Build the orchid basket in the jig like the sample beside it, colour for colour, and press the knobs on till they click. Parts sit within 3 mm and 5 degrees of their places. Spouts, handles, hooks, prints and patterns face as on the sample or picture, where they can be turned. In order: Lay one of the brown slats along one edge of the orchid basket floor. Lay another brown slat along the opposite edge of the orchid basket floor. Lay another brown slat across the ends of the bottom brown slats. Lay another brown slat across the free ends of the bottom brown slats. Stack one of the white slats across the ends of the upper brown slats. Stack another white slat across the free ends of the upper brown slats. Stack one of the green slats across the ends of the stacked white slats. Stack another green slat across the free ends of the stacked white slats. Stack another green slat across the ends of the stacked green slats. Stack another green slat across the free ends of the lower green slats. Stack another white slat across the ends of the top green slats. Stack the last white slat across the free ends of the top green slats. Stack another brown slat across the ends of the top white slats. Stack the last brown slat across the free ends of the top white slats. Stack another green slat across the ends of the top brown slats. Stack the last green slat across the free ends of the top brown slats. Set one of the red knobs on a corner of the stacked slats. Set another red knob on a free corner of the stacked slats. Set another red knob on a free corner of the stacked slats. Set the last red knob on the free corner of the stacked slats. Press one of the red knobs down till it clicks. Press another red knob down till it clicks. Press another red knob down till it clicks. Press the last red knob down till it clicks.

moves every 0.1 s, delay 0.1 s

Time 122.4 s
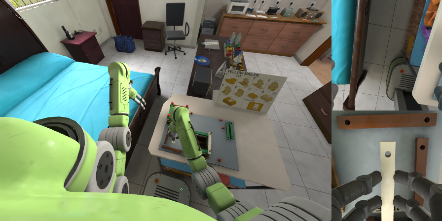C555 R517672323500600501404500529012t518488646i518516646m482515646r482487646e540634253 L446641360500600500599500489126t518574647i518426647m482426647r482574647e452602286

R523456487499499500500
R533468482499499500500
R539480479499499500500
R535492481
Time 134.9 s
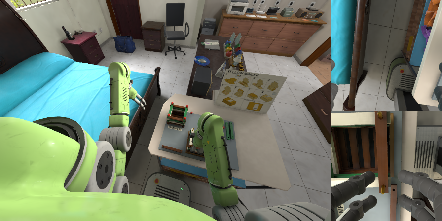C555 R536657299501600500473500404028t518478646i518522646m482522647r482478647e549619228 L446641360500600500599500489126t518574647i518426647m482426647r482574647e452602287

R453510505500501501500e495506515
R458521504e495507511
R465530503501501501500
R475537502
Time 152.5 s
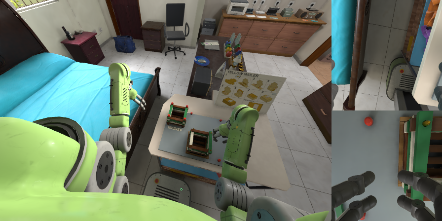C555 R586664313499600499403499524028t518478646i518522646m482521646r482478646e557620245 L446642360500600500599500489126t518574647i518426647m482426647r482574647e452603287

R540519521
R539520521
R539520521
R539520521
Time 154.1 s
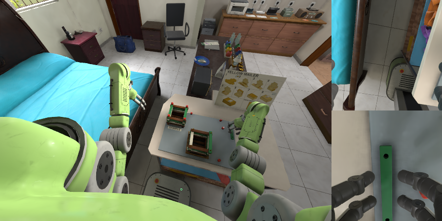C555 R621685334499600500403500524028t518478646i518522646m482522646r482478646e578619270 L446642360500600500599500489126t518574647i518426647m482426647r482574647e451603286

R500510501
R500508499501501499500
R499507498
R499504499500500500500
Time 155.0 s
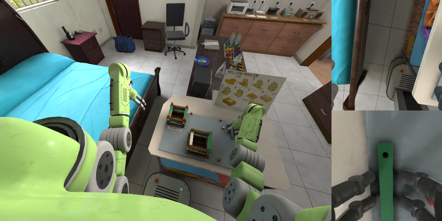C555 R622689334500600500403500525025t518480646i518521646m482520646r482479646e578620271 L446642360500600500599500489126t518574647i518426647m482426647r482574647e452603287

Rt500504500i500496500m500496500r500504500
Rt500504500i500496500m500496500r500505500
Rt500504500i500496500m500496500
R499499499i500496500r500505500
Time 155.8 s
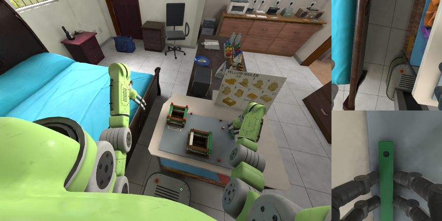C555 R621682334500600500403500525012t518486646i518514646m482513646r482485646e578619270 L446642360500600500599500489126t518574647i518426647m482426647r482574647e451603286

R484457494t500515493i500478489m500478490r500521490
R474459491t500514494i500480491m500480491r500519491
R465465488m500481491
R458473486
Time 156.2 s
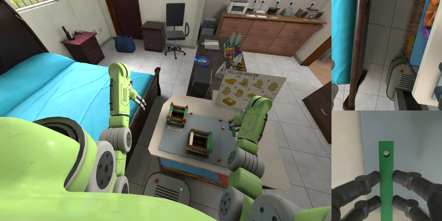C555 R611667331500600501403500525011t518486646i518514646m482513646r482486646e571617265 L446642360500600500599500489126t518574647i518426647m482426647r482574647e451603286

R455480485t500513494
R453485485i500481491
R452488484
R451490484499501501500
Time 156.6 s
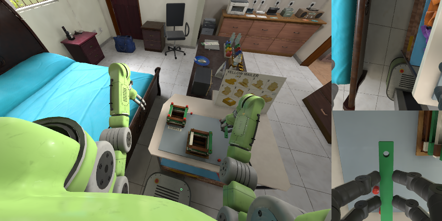C555 R588659324501600501403500525011t518486646i518514646m482513646r482486646e561618256 L446642360500600500599500489126t518574647i518426647m482426647r482574647e452603287

R451491484
R451490483
R451490483
R451492484
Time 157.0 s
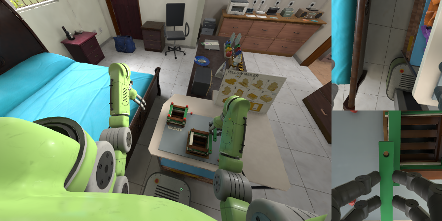C555 R570656318501600500403500526011t518486646i518514646m482513646r482486646e553618247 L446642360500600500599500489126t518574647i518426647m482426647r482574647e452603287

R451494484
R452498484
R456504484
R468511488
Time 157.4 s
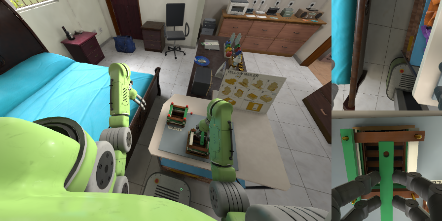C555 R549655312501600500403500526011t518486646i518514646m482513646r482486646e549619240 L446642360500600500599500489126t518574647i518426647m482426647r482574647e452603287

R482514493
R493509497
hold
R500500499
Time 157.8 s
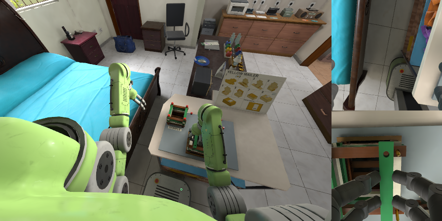C555 R544659311500600500403500526011t518486646i518514646m482513646r482486646e548622238 L446642360500600500599500489126t518574647i518426647m482426647r482574647e452603287

hold
R499499499
R496499501
R493500503501499500500
R492502504
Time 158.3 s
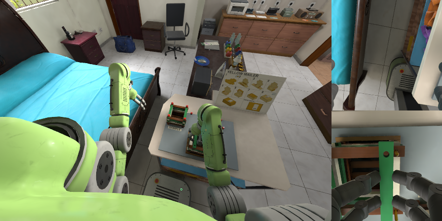C555 R543659311500600500403500526011t518486646i518514646m482513646r482486646e548623239 L446642360500600500599500489126t518574647i518426647m482426647r482574647e452603287

R492503503500499500500
R495504502
R499507499
R501509498
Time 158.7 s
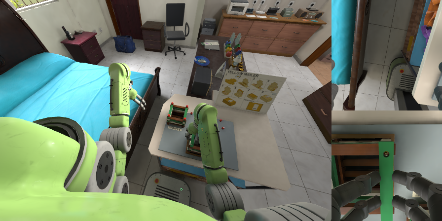C555 R540661313500600500403500524011t518486646i518514646m482513646r482486646e548624240 L446642360500600500599500489126t518574647i518426647m482426647r482574647e452603287

R501510499
R500511499
R500511499
R500507499
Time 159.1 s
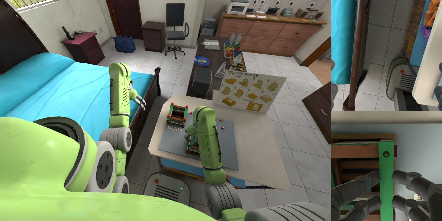C555 R540666313500600500403500524011t518486646i518514646m482513646r482486646e548628240 L446642360500600500599500489126t518574647i518426647m482426647r482574647e452603287

Rt500514494m500480491r500518492
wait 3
Rt500511495i500485493m500485493r500514494
R501501499t500504498i500495498m500495498r500505498
Rt500499500i500501500m500501500r500499500
Rt500499500i500501500m500501500r500499500e500496499 Le500501501
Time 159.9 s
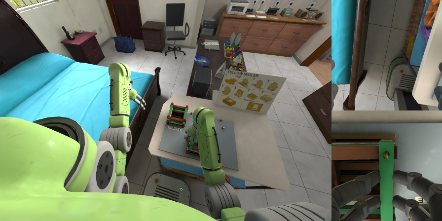C555 R540667313500600500403500524014t518485646i518515646m482514646r482485646e548628240 L446642360500600500599500489126t518574647i518426647m482426647r482574647e452603287

R500500499t500498500i500501500m500501500r500498500
R500499499t500498500i500502500m500502500r500498500
R500496499t500495500i500505500m500506500r500495500
R501491499t500495500i500505500
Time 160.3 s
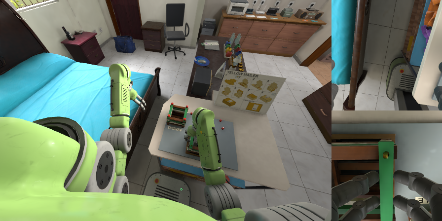C555 R540667313500600500403500524019t518482646i518518646m482517646r482482646e548627239 L446643360500600500599500489126t518574647i518426647m482426647r482574647e452604287

R501485502500501500500
R502482507500502500500i500502500
R505481520500505500500t500499501m500501501
R508482534500509500500
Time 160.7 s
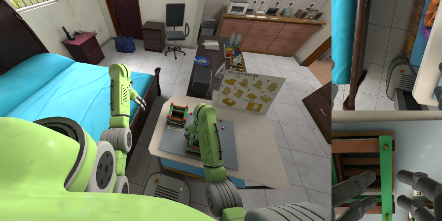C555 R542659320500600500405500530027t518478646i518521646m482521647r482479646e547623245 L446643360500600500599500489126t518574647i518426647m482426647r482574647e452604287

R510485543500511500500
R511489547501512500500
R511492548501512500500
R511492548501512500500
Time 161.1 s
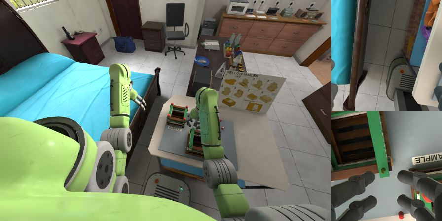C555 R547655340500600499411500546028t518478647i518521646m482522647r482479646e548618264 L446643360500600500599500489126t518574647i518426647m482426647r482574647e452604286

R511492548501512500500
R512493549501511500500
R512495549502511500500
R511499548502512499500
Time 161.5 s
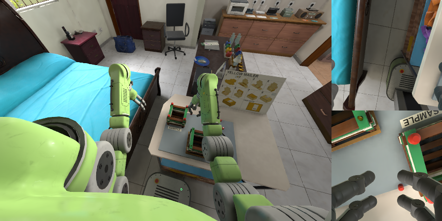C555 R551653359500600499419500559028t518478647i518522646m482522647r482478646e550611285 L446643360500600500599500489126t518574647i518426647m482426647r482574647e452604286

R510507546502512500500
R510516542502511500500
R507529529502507500500
R504540516
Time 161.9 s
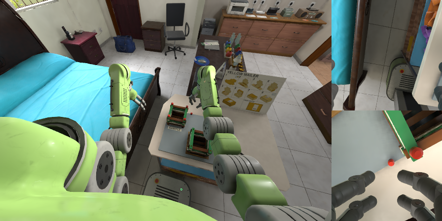C555 R555660376500600498429501571028t518478647i518522646m482522647r482478646e552603300 L446643359500600500599500489126t518574647i518426647m482426647r482574647e452604286

R502547506
R500547501
R499539498
R499528498
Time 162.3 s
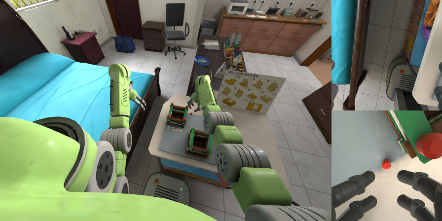C555 R556679378500600499429501571028t518478647i518522646m482522647r482478646e552600303 L446643359500600500599500489126t518574647i518426647m482426647r482574647e452604286

R500515499
R500504499
hold
hold
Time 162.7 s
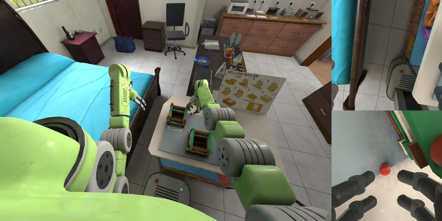C555 R556683379500600500429500571028t518478647i518522646m482522647r482478646e552597305 L446643359500600500599500489126t518574647i518426647m482426647r482574647e452604286

hold
hold
R501499496
R501498495
hold
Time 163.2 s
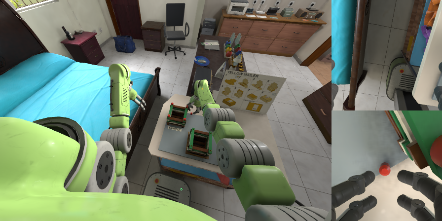C555 R556683378500600500429500571028t518478647i518522646m482522647r482478646e552600303 L446643359500600500599500489126t518574647i518426647m482426647r482574647e452604286

hold
hold
hold
R501506498e501488507
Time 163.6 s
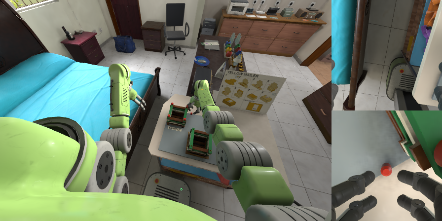C555 R556683378500600500429500571028t518478647i518522646m482522647r482478646e552600303 L446643359500600500599500489126t518574647i518426647m482426647r482574647e452604286

R501511497e501470515
R501507496e501472512
hold
hold
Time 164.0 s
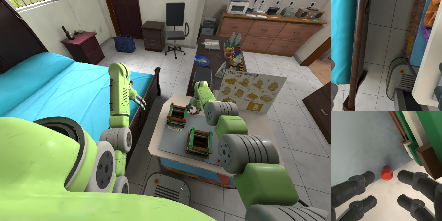C555 R556685378500600500429500571028t518478647i518522646m482522647r482478646e553590307 L446642359500600500599500489126t518574647i518426647m482426647r482574647e452604286

hold
hold
hold
R500498498
L500501499
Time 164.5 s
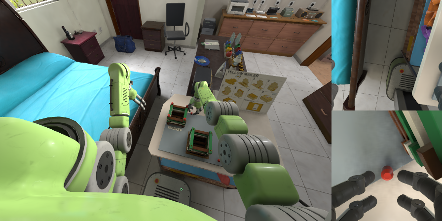C555 R556685378500600500429500571028t518478647i518522646m482522647r482478646e553591307 L446642359500600500599500489126t518574647i518426647m482426647r482574647e452604286

R500499498e500502501 L500504498e500503501
Re501492505 L501506498e500505501
Re501487507 L501507498e500508502
Re501488506 L500508499e500510502
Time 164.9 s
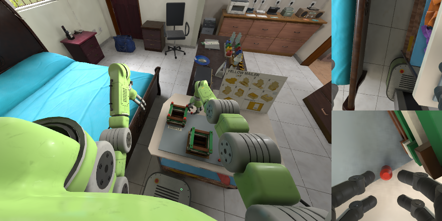C555 R556683379500600500429500571028t518478647i518522646m482522647r482478646e553586309 L446642359500600500599500489126t518574647i518426647m482426647r482574647e452603286

Re501493504 L500510499e500511502
Re500495503 L501510499e500511502
Re501497503 L501510499e500512502
Re500499502 L500510498e500512502
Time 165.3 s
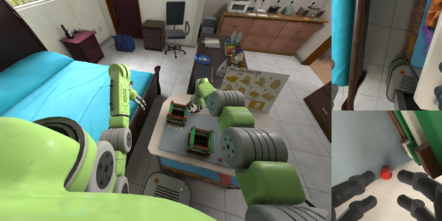C555 R556677378500600500429500571028t518478647i518522646m482522647r482478646e553576311 L446642359500600500599500489126t518574647i518426647m482426647r482574647e452603286

Re500501501 L500509498e500511502
L501508499
R501499497 L501506499
R501500497e501505500 L501504498e500506502
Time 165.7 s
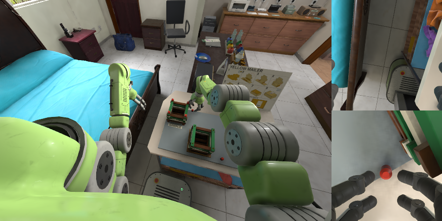C555 R556675378500600500429500571028t518478647i518522646m482522647r482478646e553573311 L446643359500600500599500489126t518574647i518426647m482426647r482574647e452604286

Re500506499 L500503498e500505502
Re501505500 Le500502502
hold
hold
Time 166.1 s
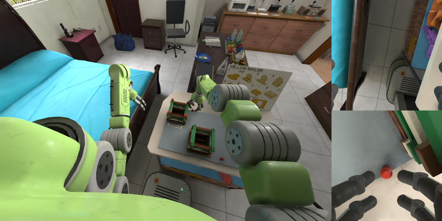C555 R556674378500600500429500571028t518478647i518522646m482522647r482478646e553572311 L446643359500600500599500489126t518574647i518426647m482426647r482574647e452605286

hold
R500505498
R500510498
R500508498
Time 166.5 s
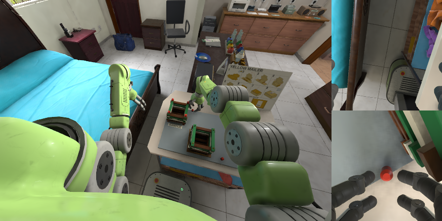C555 R556676378500600500429500571028t518478647i518522646m482522647r482478646e553576311 L446643359500600500599500489126t518574647i518426647m482426647r482574647e452605286

hold
hold
hold
R501499497
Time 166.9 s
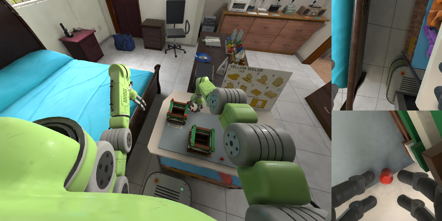C555 R556677378500600500429500571028t518478647i518522646m482522647r482478646e553577310 L446643359500600500599500489126t518574647i518426647m482426647r482574647e452605286

Rt500504500i500498501m500496500r500502501
Rt500509500i500492501m500494500r500507501
R500500498t500506499i500490500r500510500
Rt500506500i500494500m500494500r500506500
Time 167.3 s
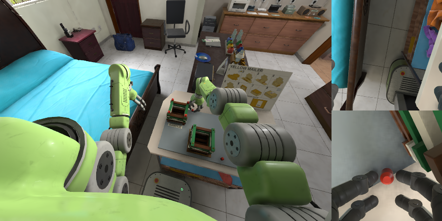C555 R556677378500600500429500571014t518485647i518515647m482516647r482486647e553576310 L446643359500600500599500489126t518574647i518426647m482426647r482574647e452605286

Rt500502499i500498499m500497499
Rt500506498i500492497m500492497r500506497
Rt500510495i500484493m500486494r500514494
Rt500513494i500479490m500483492r500518491
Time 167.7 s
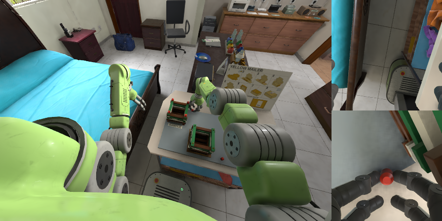C555 R556677378500600500429500571011t518487646i518514646m482506644r482494643e553577310 L446643359500600500599500489126t518574647i518426647m482426647r482574647e452605286

Ri500480491m500488494r500512494
Rt500513495i500480491m500489495r500511495
R501498498
hold
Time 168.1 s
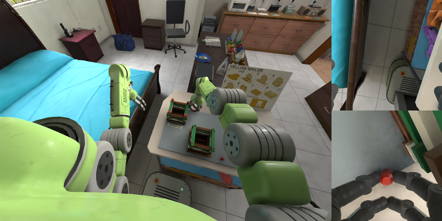C555 R556677378500600500429500571010t518487646i518513646m482506643r482495643e553577310 L446643359500600500599500489126t518574647i518426647m482426647r482574647e452605286

R500496498
R500486499500502500500
R501473502500504500500
R501460508500508500500
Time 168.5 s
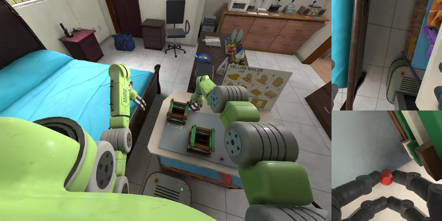C555 R556669380500600500433500574010t518487646i518513646m482506643r482495643e553571311 L446643359500600500599500489126t518574647i518426647m482426647r482574647e452605286

R501456511500511500500
R500470507500508500500
R500489500
hold
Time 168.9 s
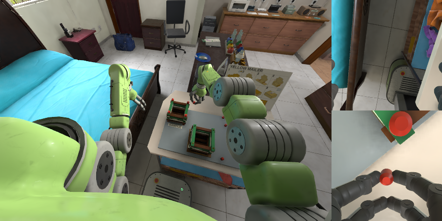C555 R556659383500600500440500580010t518487646i518513646m482506643r482495643e553565312 L446643359500600500599500489126t518574647i518426647m482426647r482574647e452605286

hold
hold
hold
R500489495500503500500
R500487495500504500500
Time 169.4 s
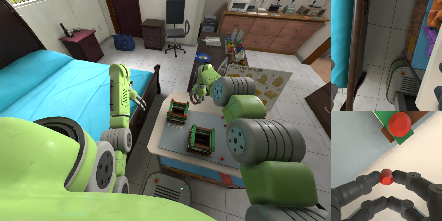C555 R556657382500600500442500581010t518487646i518513646m482506643r482495643e553563311 L446643359500600500599500489126t518574647i518426647m482426647r482574647e452605286

hold
hold
hold
hold
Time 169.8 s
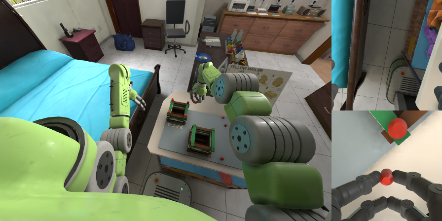C555 R556656382500600500443500582010t518487646i518513646m482506643r482495643e553562311 L446643359500600500599500489126t518574647i518426647m482426647r482574647e452605286

hold
hold
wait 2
R501497498t500514494i500481492 L501497499
R501490499e501498500 L501490499e500491502
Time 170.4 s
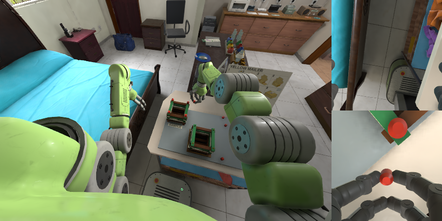C555 R556656382500600500443500582010t518487646i518513646m482506643r482495643e553562311 L446642359500600500599500489126t518574647i518426647m482426647r482574647e452605286

R501482499e501489500 L501482498e500484502
R500476498e500482500 L500477498e500479502
R500477496e500482500 L500477498e500478502
R500480497e501485501 L500480499e501480501
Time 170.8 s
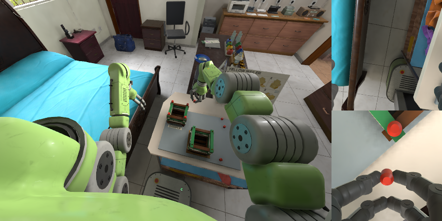C555 R556655382500600500443500582010t518488646i518514646m482506643r482495643e553561311 L446642359500600500599500489126t518574647i518426647m482426647r482574647e452603286

R501489498e501493501 L501488499e501488501
Re501501501 Le501496501
hold
hold
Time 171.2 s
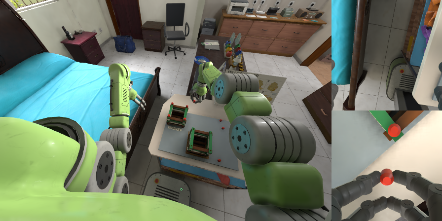C555 R556656382500600500443500582010t518488646i518514646m482506643r482495643e553562311 L446643359500600500599500489126t518574647i518426647m482426647r482574647e452604286

Re501502501 Le500500501
R500498497
R500500501
R501502508
